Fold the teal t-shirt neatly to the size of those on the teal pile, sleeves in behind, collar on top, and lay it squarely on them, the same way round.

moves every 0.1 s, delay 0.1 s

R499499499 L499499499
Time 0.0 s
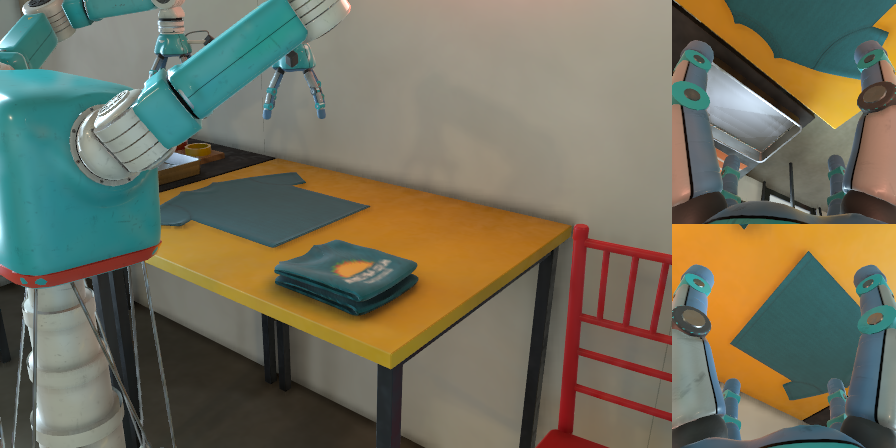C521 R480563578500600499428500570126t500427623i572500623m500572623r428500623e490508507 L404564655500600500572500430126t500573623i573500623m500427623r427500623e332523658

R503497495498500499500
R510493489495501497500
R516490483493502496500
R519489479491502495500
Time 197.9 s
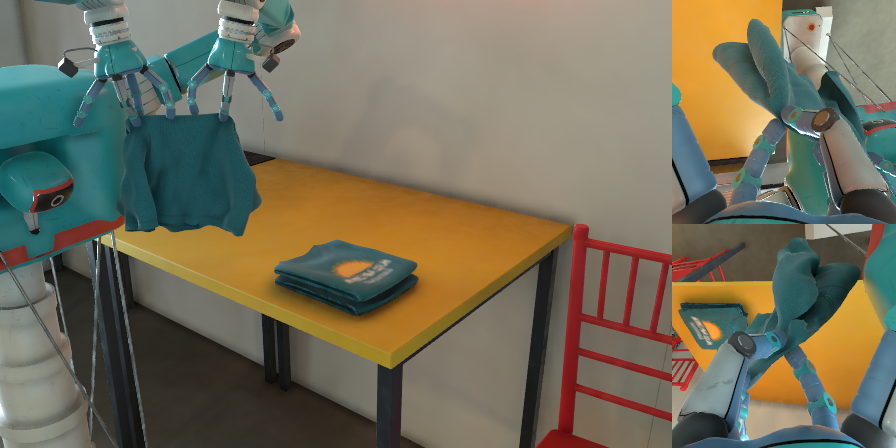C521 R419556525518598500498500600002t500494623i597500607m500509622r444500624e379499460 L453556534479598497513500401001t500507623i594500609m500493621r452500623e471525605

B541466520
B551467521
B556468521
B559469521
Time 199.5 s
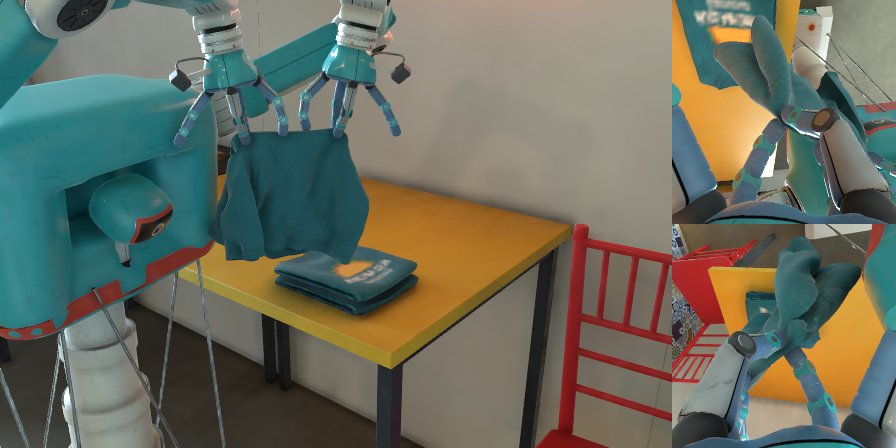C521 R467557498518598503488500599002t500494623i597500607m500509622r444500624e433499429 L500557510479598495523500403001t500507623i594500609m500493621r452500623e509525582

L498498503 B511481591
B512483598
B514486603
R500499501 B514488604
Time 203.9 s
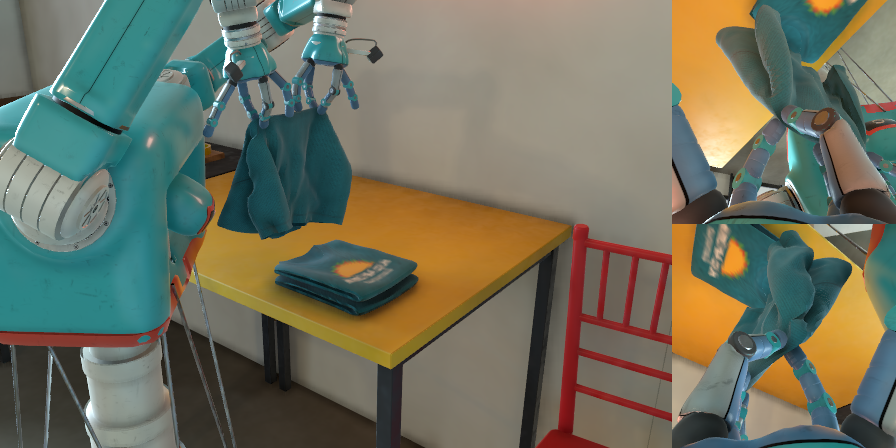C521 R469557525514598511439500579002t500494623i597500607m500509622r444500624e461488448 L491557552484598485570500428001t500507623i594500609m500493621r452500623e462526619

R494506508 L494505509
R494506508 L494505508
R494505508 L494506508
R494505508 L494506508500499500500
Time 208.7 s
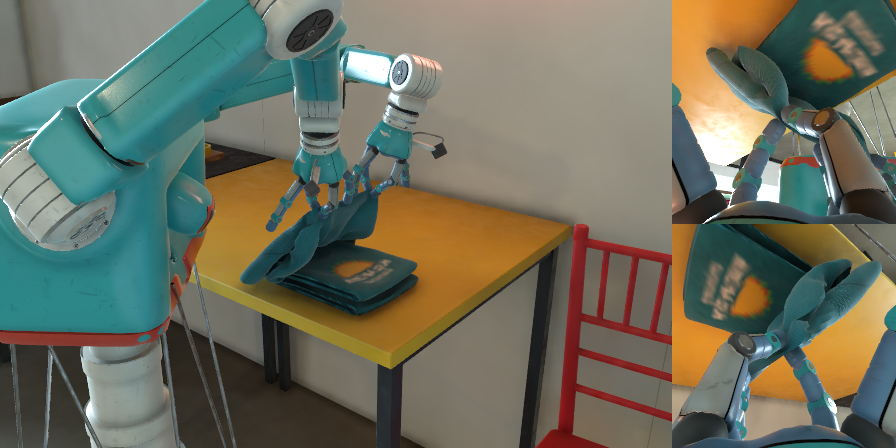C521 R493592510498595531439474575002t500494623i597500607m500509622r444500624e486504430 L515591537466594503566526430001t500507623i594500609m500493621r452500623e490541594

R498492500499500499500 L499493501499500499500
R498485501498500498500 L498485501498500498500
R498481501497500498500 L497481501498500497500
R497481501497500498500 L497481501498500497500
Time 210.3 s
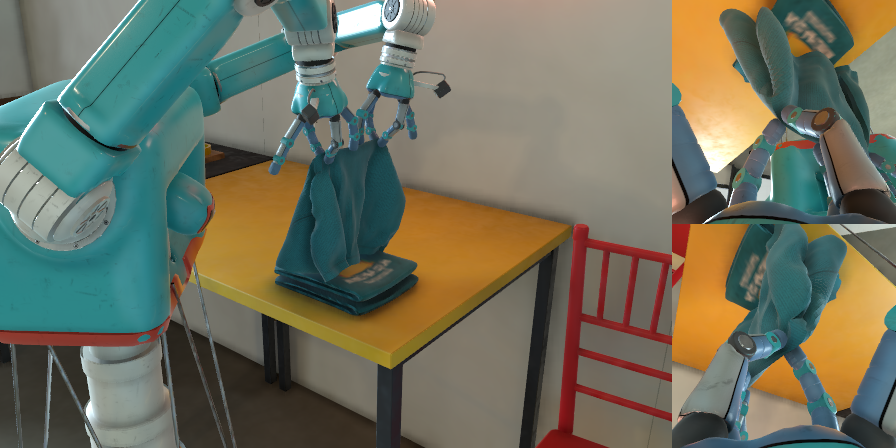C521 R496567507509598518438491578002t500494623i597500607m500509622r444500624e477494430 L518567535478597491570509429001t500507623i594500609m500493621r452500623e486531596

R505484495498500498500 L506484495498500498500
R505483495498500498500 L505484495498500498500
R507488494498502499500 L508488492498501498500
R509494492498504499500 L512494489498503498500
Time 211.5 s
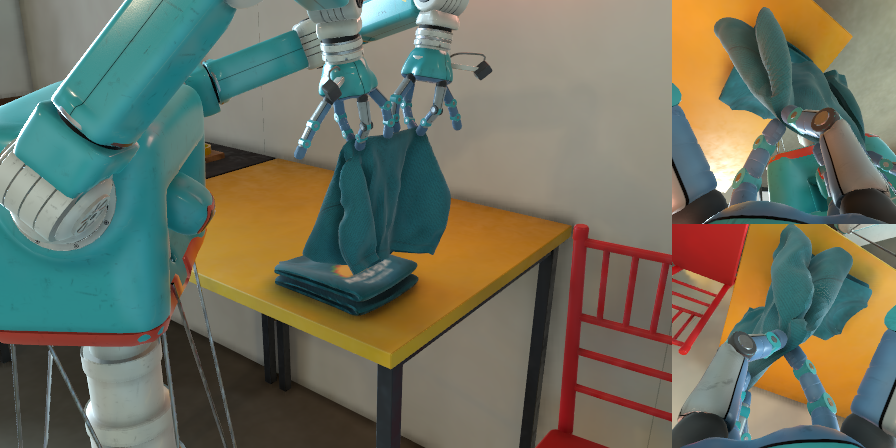C521 R509560496515598509450500587002t500494623i597500607m500509622r444500624e475492425 L534560520484597484560497420001t500507623i594500609m500493621r452500623e493529579

R510498491499506499500 L514498486497504498500
R510497491499505499500 L514498487498505498500
R510497491499505499500 L514498487498505498500
R510498491498505499500 L514498486498504498500
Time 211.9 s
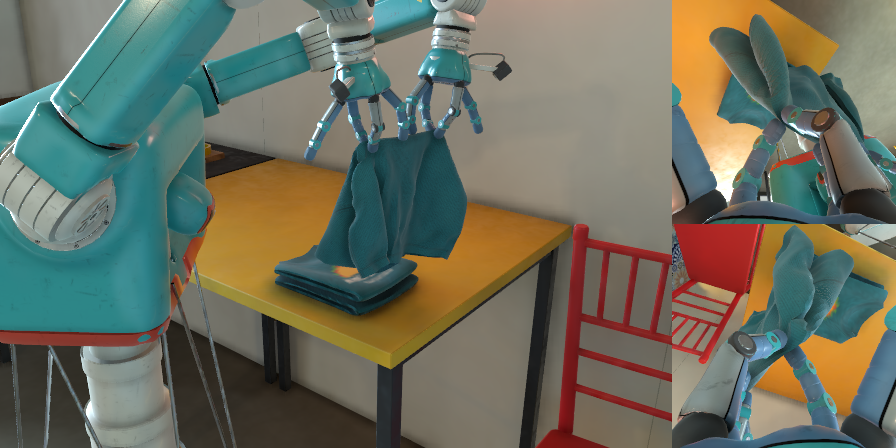C521 R514559492517598506458502591002t500494623i597500607m500509622r444500624e475492424 L541559513485597481553492416001t500507623i594500609m500493621r452500623e495529567

R511498491498505499500 L514498486498504498500
R510498490499505499500 L514498487498505498500
R506498493 L510497491
L503498496499501499500
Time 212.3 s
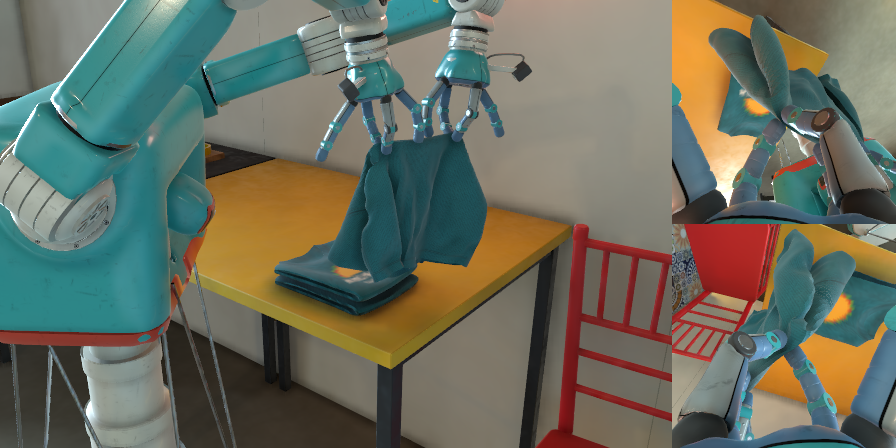C521 R518559488518598503464504593002t500494623i597500607m500509622r444500624e475492423 L547559508486597480548489413001t500507623i594500609m500493621r452500623e496529556

hold
hold
hold
hold
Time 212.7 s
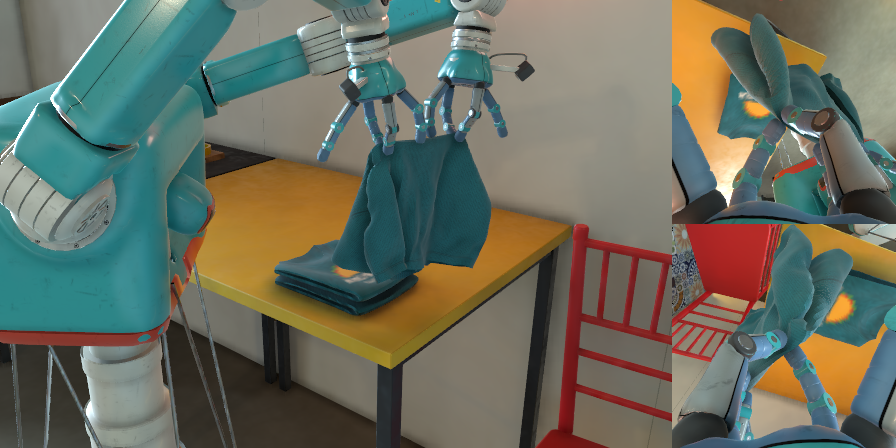C521 R518559488518598503464504593002t500494623i597500607m500509622r444500624e475492423 L547559508486597479548488413001t500507623i594500609m500493621r452500623e496529557

R499498500
hold
hold
L499498500
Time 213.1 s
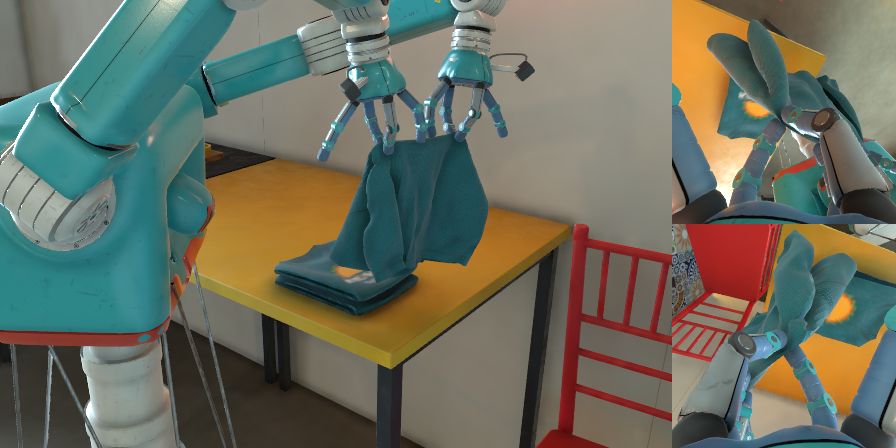C521 R518559488518598503464504593002t500494623i597500607m500509622r444500624e475492423 L547559508486597479548488413001t500507623i594500609m500493621r452500623e496529557

hold
hold
hold
hold
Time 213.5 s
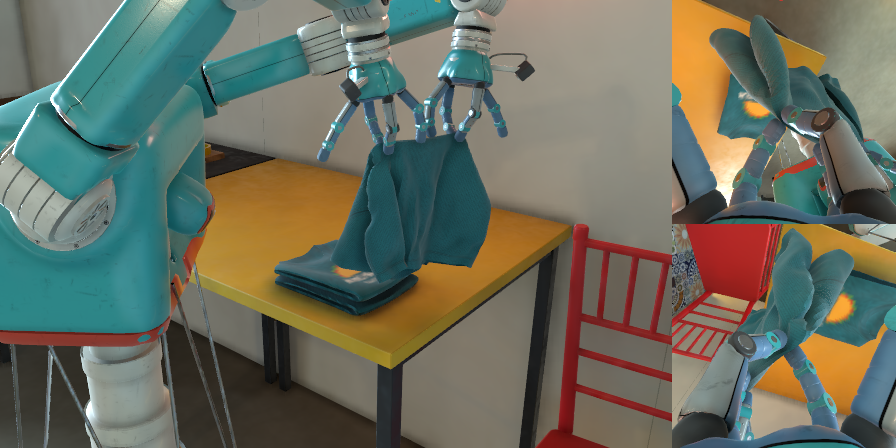C521 R518559488518598503464504593002t500494623i597500607m500509622r444500624e475492423 L547559508486597479548488413001t500507623i594500609m500493621r452500623e496529557

hold
hold
hold
hold
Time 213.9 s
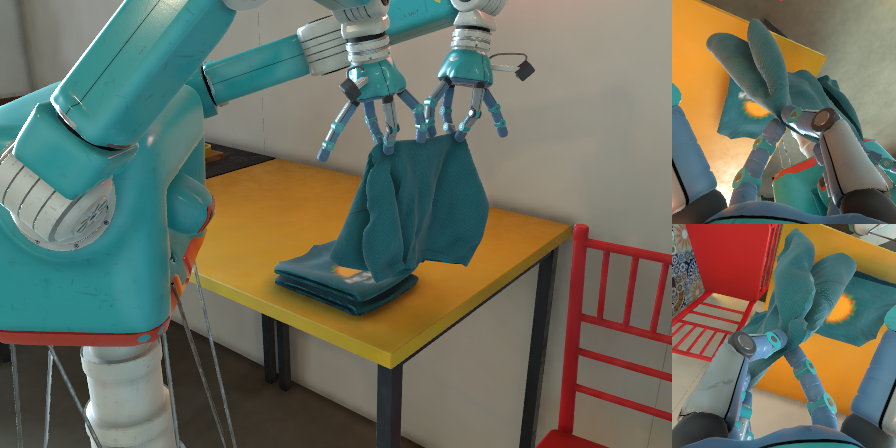C521 R518559488518598503464504593002t500494623i597500607m500509622r444500624e475492423 L547559508486597479548488413001t500507623i594500609m500493621r452500623e496529557

hold
hold
hold
hold
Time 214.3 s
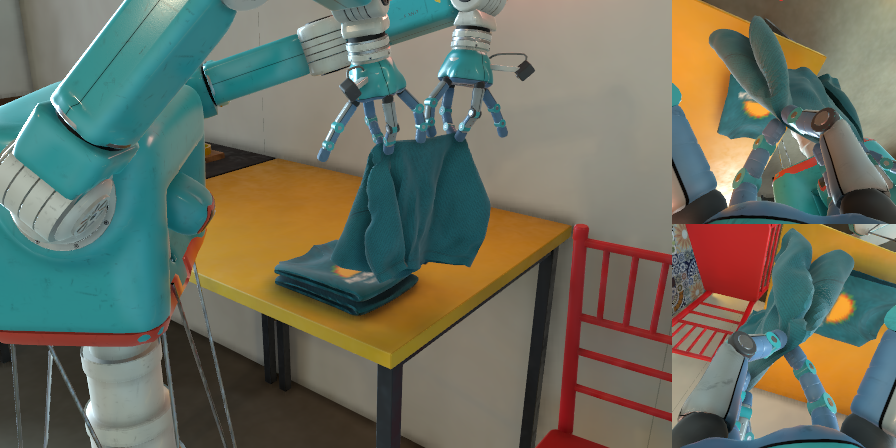C521 R518559488518598503464504593002t500494623i597500607m500509622r444500624e475492423 L547559508486597479548488413001t500507623i594500609m500493621r452500623e496529557

hold
hold
hold
hold
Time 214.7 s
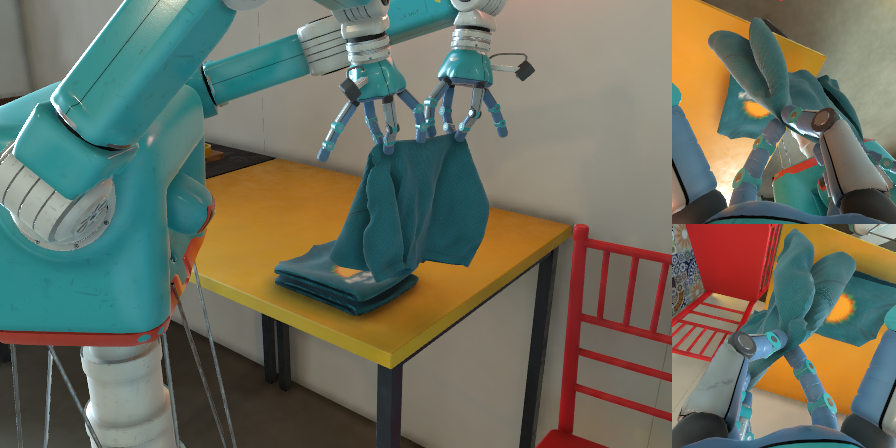C521 R518559488518598503464504593002t500494623i597500607m500509622r444500624e475492423 L547559508486597479548488413001t500507623i594500609m500493621r452500623e496529557

hold
hold
hold
hold
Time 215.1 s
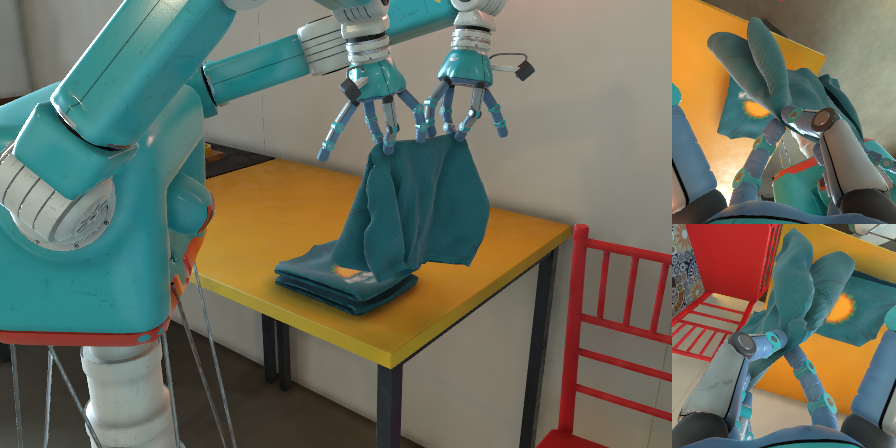C521 R518559488518598503464504593002t500494623i597500607m500509622r444500624e475492423 L547559508486597479548488413001t500507623i594500609m500493621r452500623e496529557

B499500498
B498500490
B495500476
R498498499 L499498499 B492500462
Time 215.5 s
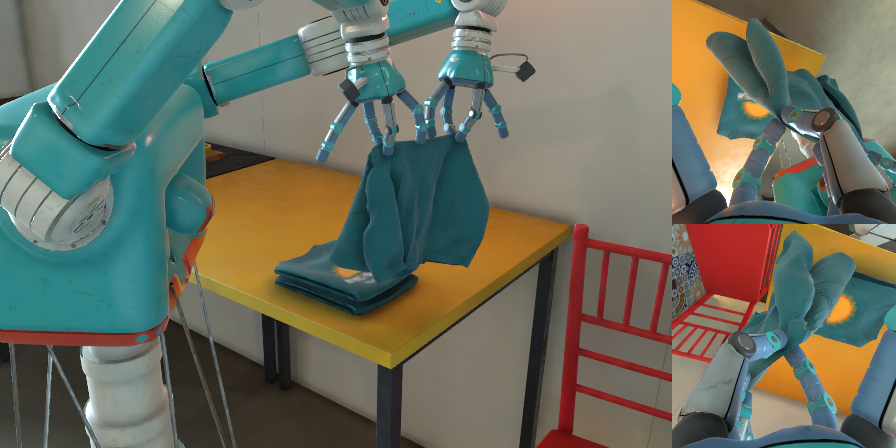C521 R517559485518598503467504594002t500494623i597500607m500509622r444500624e472492421 L547559504486597479545488412001t500507623i594500609m500493621r452500623e497529555

R497498498500501500500 L498498498 B490499451
B488497442
L500499499 B486496432
R500499500 B485494422
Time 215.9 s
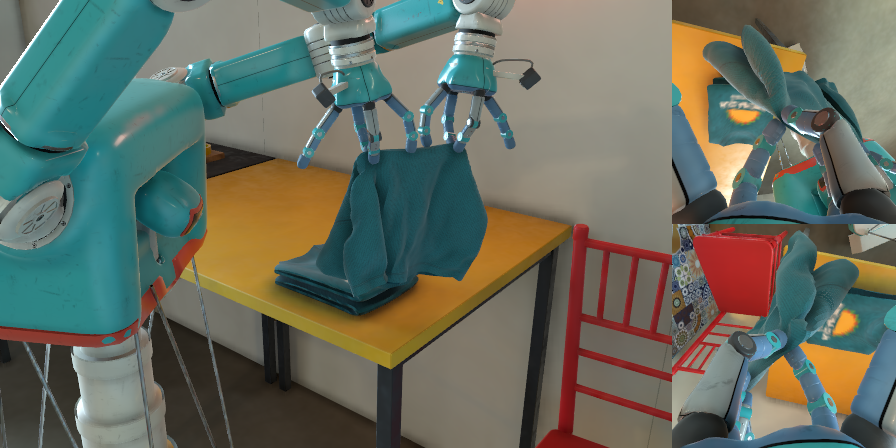C521 R512559473518598500479504598002t500494623i597500607m500509622r444500624e462492416 L543559489483597481534488407001t500507623i594500609m500493621r452500623e500529546

B484493414
L500499499 B484491408
R500499499 L500499499500501500500 B483489406
B483486410
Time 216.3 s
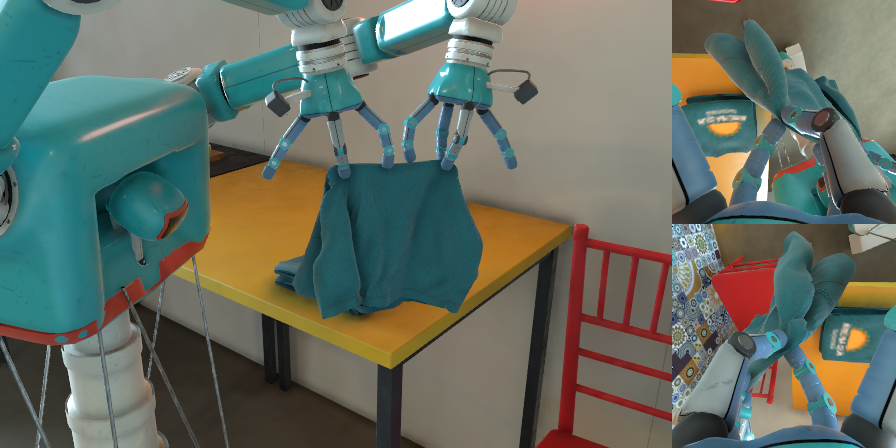C521 R500559454518598496501504600002t500494623i597500607m500509622r444500624e436492409 L533559462480597485512488402000t500507623i594500609m500493621r452500623e504529526

B484484413
B486481421
R500499500 B487479432
B489477448
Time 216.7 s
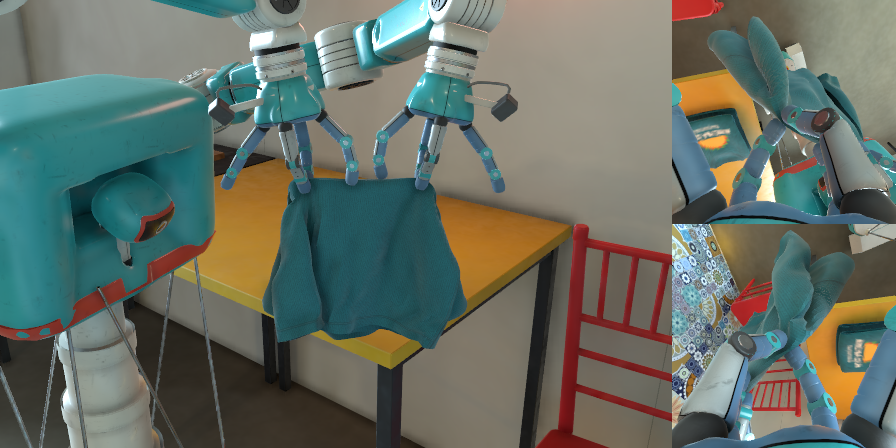C521 R488559440517598493519504598002t500494623i597500607m500509622r444500624e418492408 L523559442477597489494488401000t500507623i594500609m500493621r452500623e505529511

L500498502 B492475463
L500499501 B493473480
R501499500 L501500501500499500500 B486472494
B472471497
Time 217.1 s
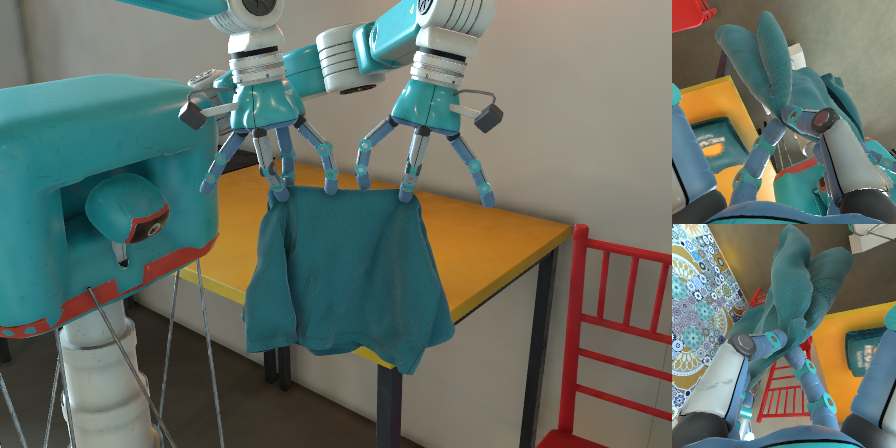C521 R486560438516598493522503597002t500494623i597500607m500509622r444500624e413492409 L520560439477597491492488401000t500507623i594500609m500493621r452500623e504529509

R495496506 B458474481
B448476475
B441478474
B437479473
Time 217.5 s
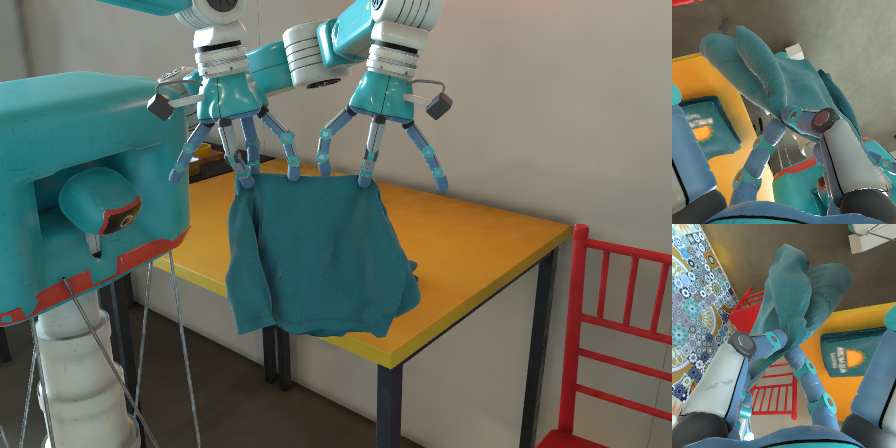C521 R468559451517598493521504598002t500494623i597500607m500509622r444500624e397492419 L503559452477597490493488401000t500507623i594500609m500493621r452500623e487529521

B437480473
B439481473
B446482473
B457483472
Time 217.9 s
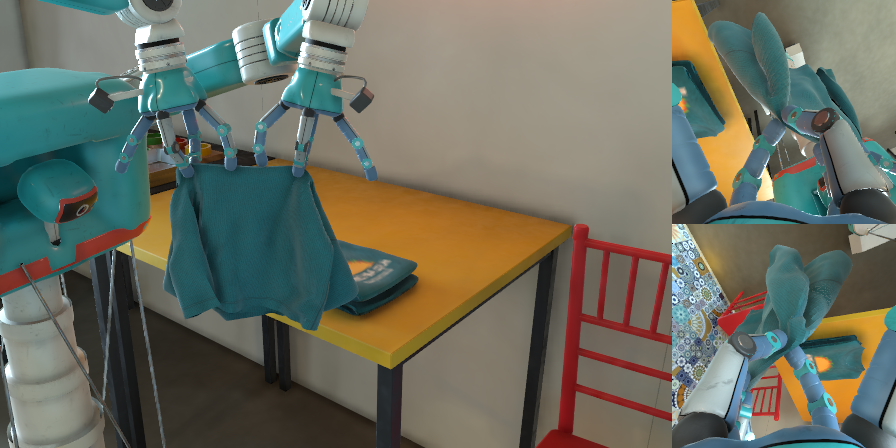C521 R447559463517598492521504598002t500494623i597500607m500509622r444500624e377492432 L482559465478597489493488401000t500507623i594500609m500493621r452500623e467529533

B469483472
B483483473
B493483477
B497483495
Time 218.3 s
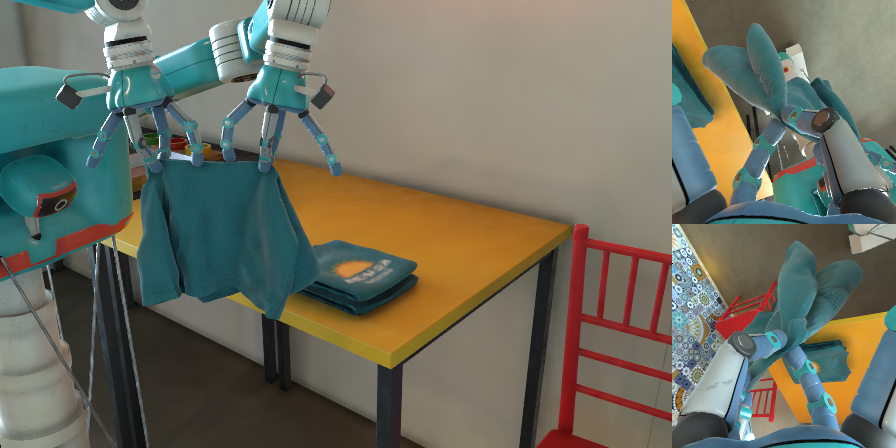C521 R439559464517598492524504597002t500494623i597500607m500509622r444500624e368492435 L474559464477597490490488401000t500507623i594500609m500493621r452500623e461529534

B498482515
R499497504 L499497504 B499482532
R498498503500499500500 B499483545
R500499501 B498484554
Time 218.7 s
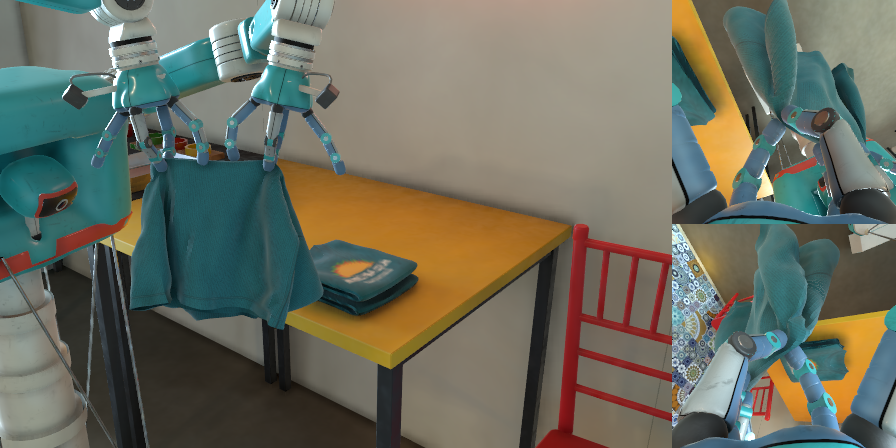C521 R443559470517598493517504599002t500494623i597500607m500509622r444500624e374492436 L478559473478597489497488401001t500507623i594500609m500493621r452500623e459529541

L501499501 B498486561
L500498502 B498488565
R499498501 L499498501 B498491568
B498493573
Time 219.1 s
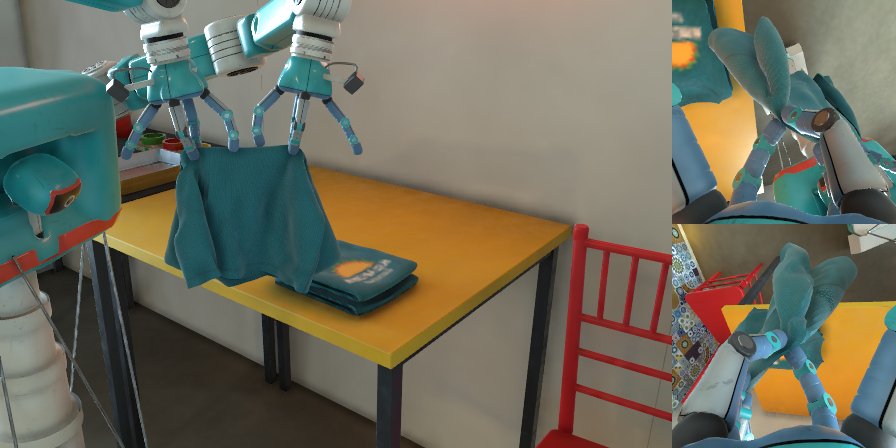C521 R450559485518598497500504600002t500494623i597500607m500509622r444500624e385492438 L484559493480597485514488402000t500507623i594500609m500493621r452500623e455529555

R500499501 L500499501 B499496577
B499499580
B499502580
B500505579
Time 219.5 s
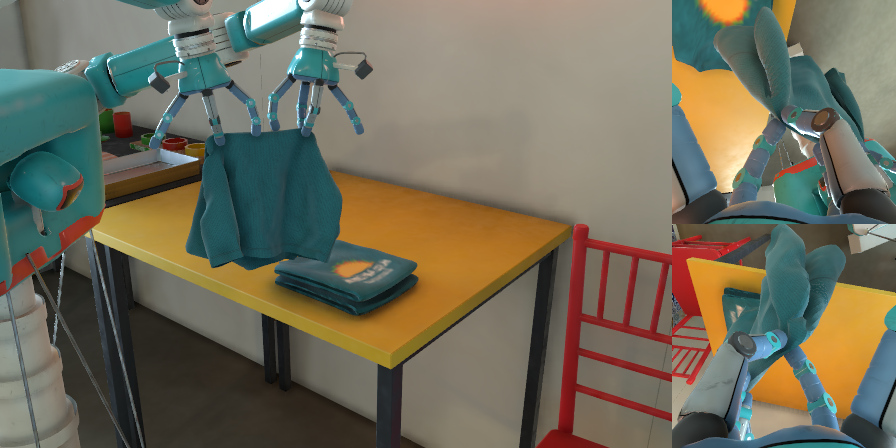C521 R455559506518598501477504597002t500494623i597500607m500509622r444500624e402492446 L486559522484597481536488407001t500507623i594500609m500493621r452500623e444529575

B501508578
B501510574
B501513569
B501516561
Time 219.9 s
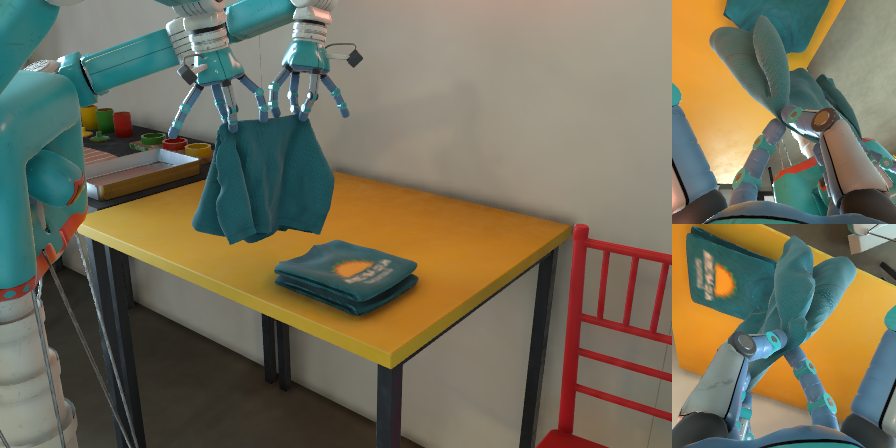C521 R456559531517598505453504588002t500494623i597500607m500509622r444500624e422492461 L482559554489597477558488420000t500507623i594500609m500493621r452500623e426529597

B501519553
B501521545
B501523538
B500524528
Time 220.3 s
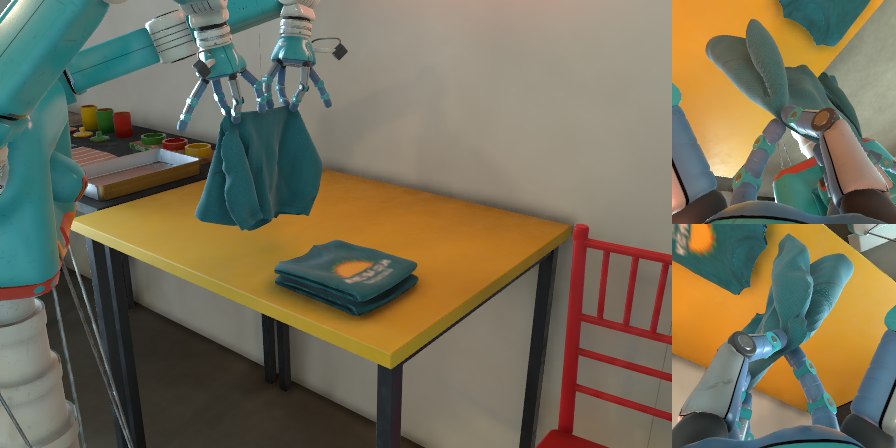C521 R455559545516598508440504580002t500494623i597500607m500509622r444500624e431492471 L477559572493597476570488429000t500507623i594500609m500493621r452500623e415529606

B499526519
B499527514
L498497499 B502527509
B513528502
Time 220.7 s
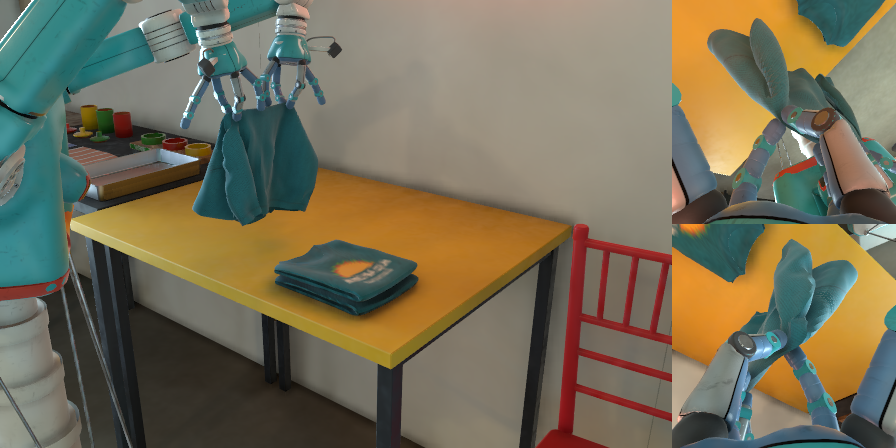C521 R454559549516598509437504578002t500494623i597500607m500509622r444500624e433492473 L475559577494597476572488432000t500507623i594500609m500493621r452500623e412529608

L501500501 B529528489
R505501500 B539527481
B540526479
B533526478
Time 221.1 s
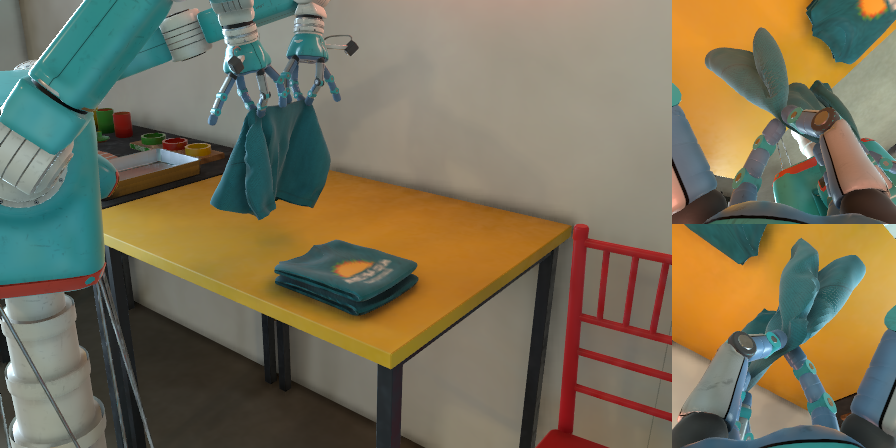C521 R469560558515598509434503575002t500494623i597500607m500509622r444500624e450492482 L489560587494597475575488435000t500507623i594500609m500493621r452500623e424529616

L495495497 B519526477
hold
hold
R499498498
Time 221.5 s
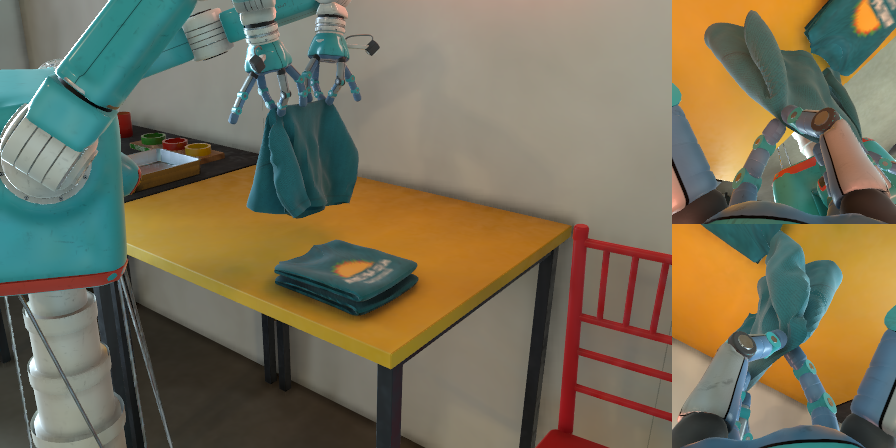C521 R474559556516598509437504578002t500494623i597500607m500509622r444500624e453492481 L495559583494597476572488432000t500507623i594500609m500493621r452500623e432529615

L499499503
hold
hold
hold
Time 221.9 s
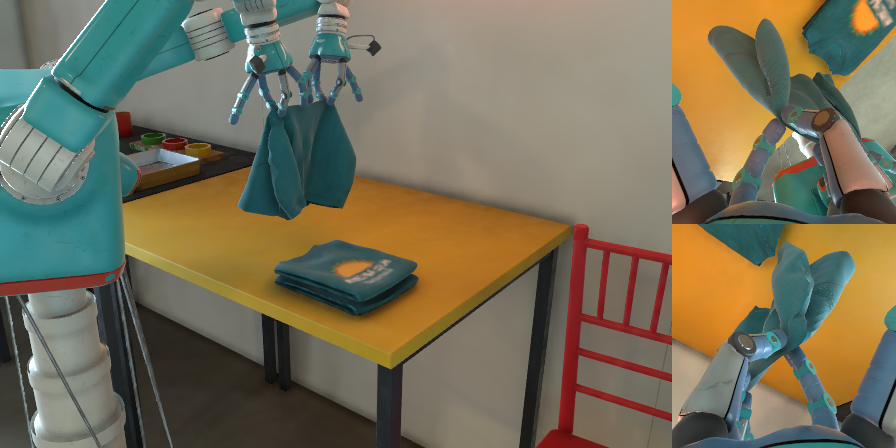C521 R474559556516598508437504578002t500494623i597500607m500509622r444500624e453492481 L495559584493597476572488432000t500507623i594500609m500493621r452500623e432529616

hold
hold
B500500500
hold
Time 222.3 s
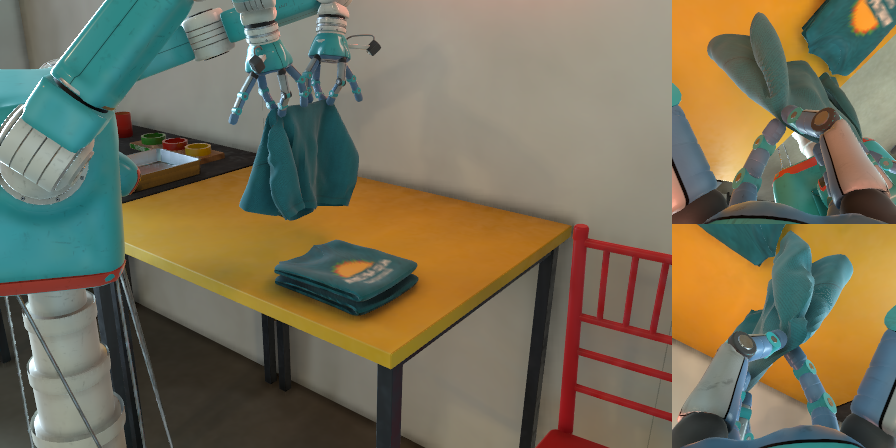C521 R474559556516598508438504578002t500494623i597500607m500509622r444500624e453492481 L495559584494597476572488431000t500507623i594500609m500493621r452500623e432529615

hold
R498498500 L497498500
R497498500
R499499501 L499499501
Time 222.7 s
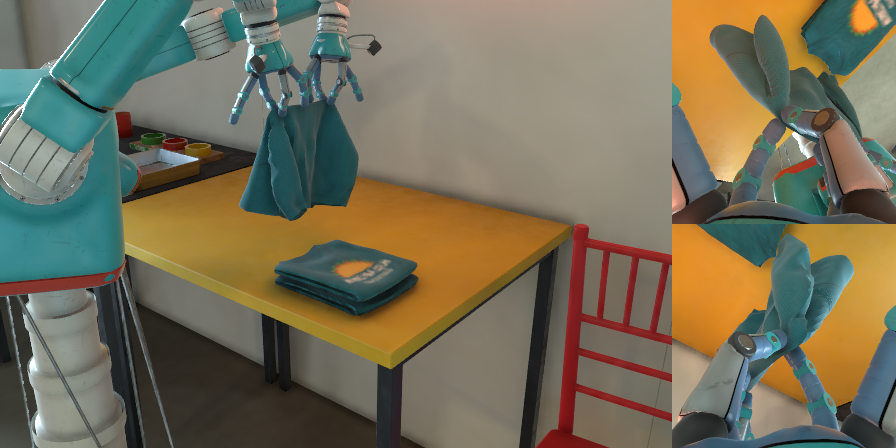C521 R474559556516598508438504578002t500494623i597500607m500509622r444500624e453492481 L495559584494597476572488431000t500507623i594500609m500493621r452500623e432529616

hold
hold
R498498498
L500498499
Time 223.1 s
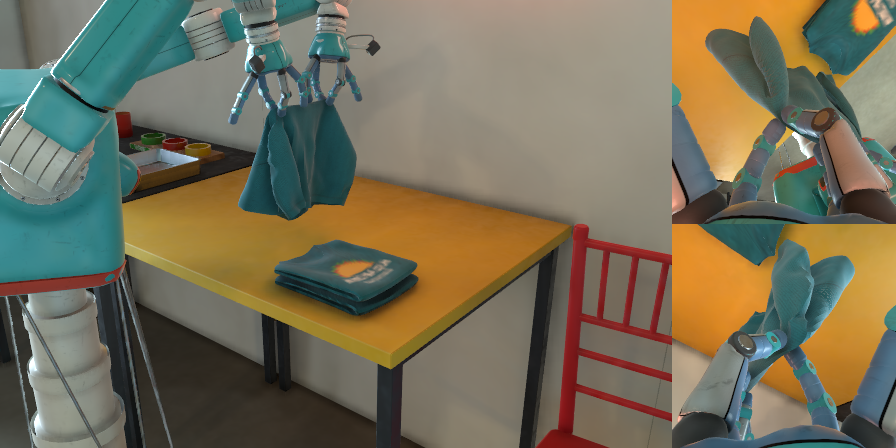C521 R474559557516598508438504578002t500494623i597500607m500509622r444500624e453492482 L495559584494597476572488432000t500507623i594500609m500493621r452500623e432529616

L501499498
R500499499
hold
R499498499
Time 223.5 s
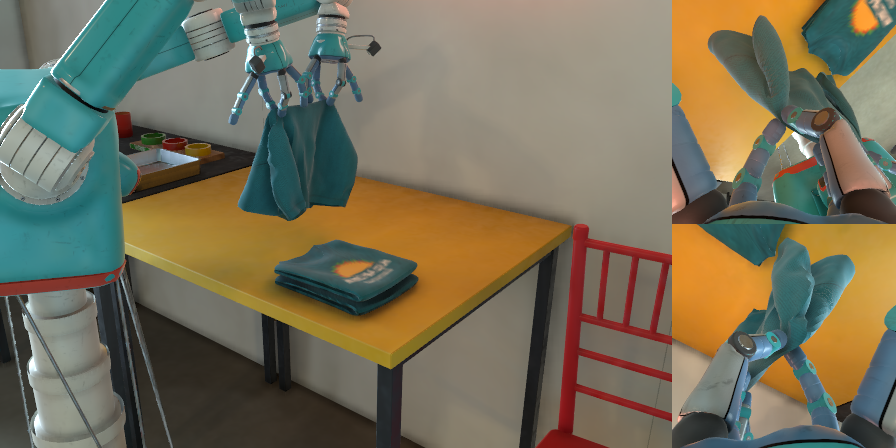C521 R474559556516598508437504578002t500494623i597500607m500509622r444500624e453492481 L495559584494597476572488432000t500507623i594500609m500493621r452500623e432529615

L499498500
hold
hold
hold
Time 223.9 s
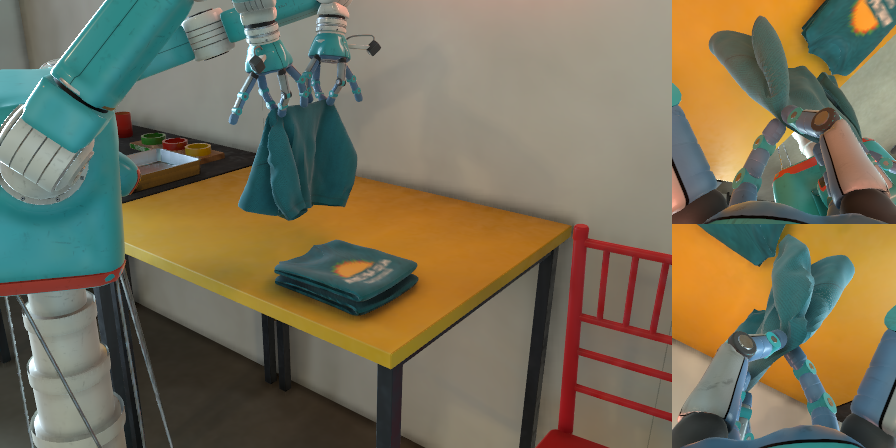C521 R474559556516598508437504578002t500494623i597500607m500509622r444500624e453492481 L495559584494597476572488432000t500507623i594500609m500493621r452500623e432529615

hold
hold
hold
hold
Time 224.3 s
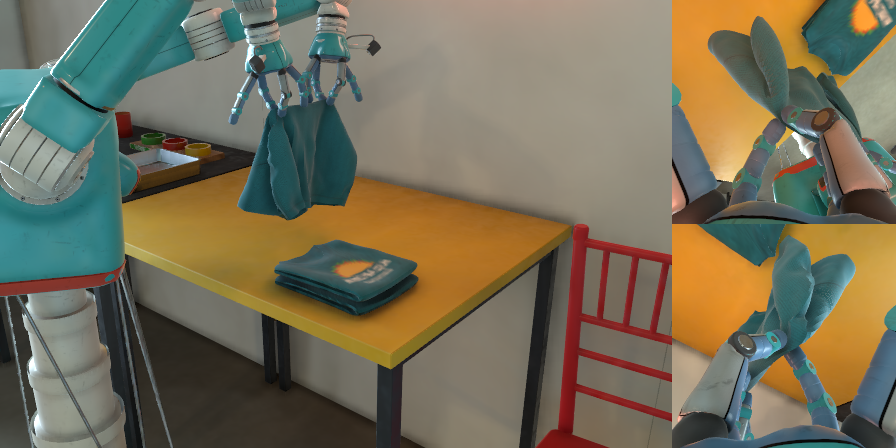C521 R474559556516598508437504578002t500494623i597500607m500509622r444500624e453492481 L495559584494597476572488432000t500507623i594500609m500493621r452500623e432529615

hold
hold
hold
hold
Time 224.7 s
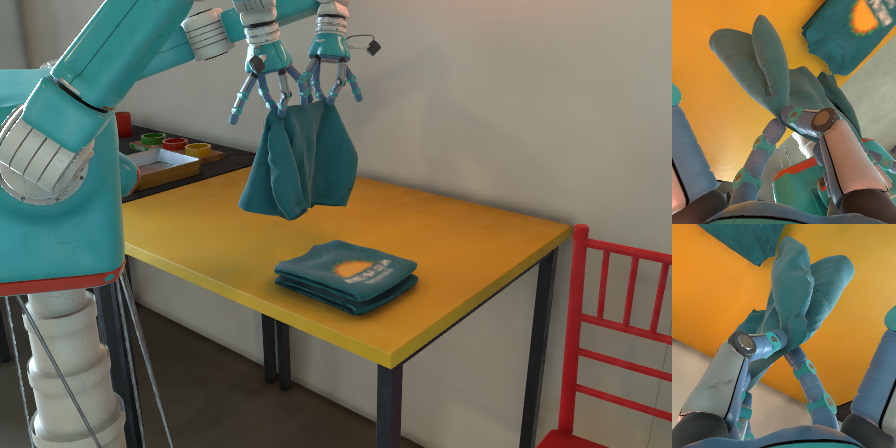C521 R474559556516598508437504578002t500494623i597500607m500509622r444500624e453492481 L495559584494597476572488432000t500507623i594500609m500493621r452500623e432529615

hold
hold
hold
hold
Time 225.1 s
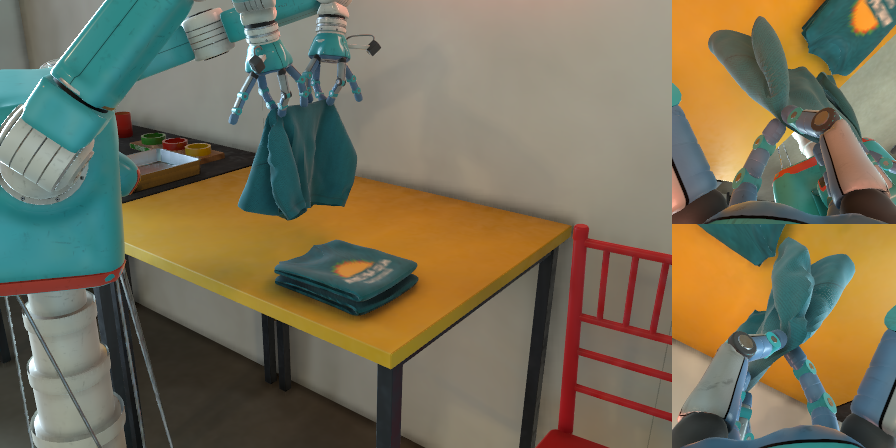C521 R474559556516598508437504578002t500494623i597500607m500509622r444500624e453492481 L495559584494597476572488432000t500507623i594500609m500493621r452500623e432529615

hold
hold
Re511509498
Re522518496
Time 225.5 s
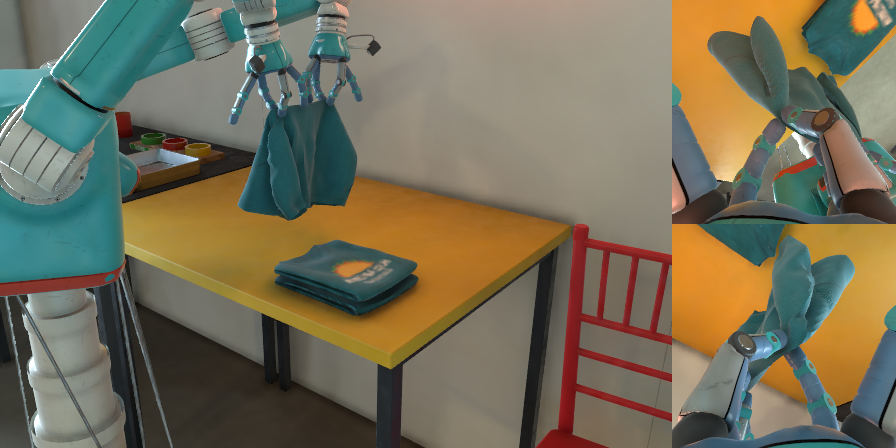C521 R474559556516598508437504578002t500494623i597500607m500509622r444500624e455493481 L495559584494597476572488432000t500507623i594500609m500493621r452500623e432529615

Re525522496
Re524524497
Re522525499
Re521526500
